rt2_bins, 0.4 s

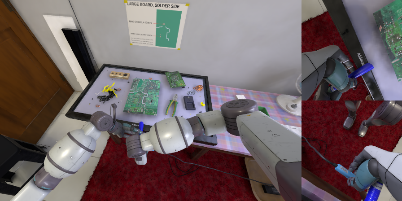R 465 40 521, 67 -8 -74, -73 10 -68, 13, tips 20 42 153, 31 75 154, 6 76 155. L 527 73 614, -4 -92 -39, -4 -38 92, 18, tips 21 -38 153, 29 -77 154, 5 -76 154. Base. Head 0 52. Camera 230 0 1315, 62 0 -78, 0 -100 0

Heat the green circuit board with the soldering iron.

0 132 128 128 128 128 128 255 129 128 128 128 128 128 128 128 128 129 128 128 128 128 129 248 128 128 128 128 128 128 128 128 128 128 128 128 128 128
